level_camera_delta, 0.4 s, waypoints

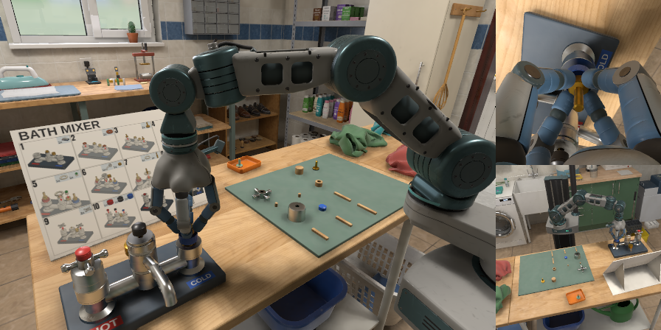R -113 348 485, 0 100 0, 13 0 -99, 17, tips 0 -18 157, 18 0 157, 0 18 157, -18 0 157. Base. Camera 478, 1 41 91, 100 -2 0

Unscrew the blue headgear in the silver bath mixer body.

R500499500500551500511t500494500i505500500m500506500r494500499
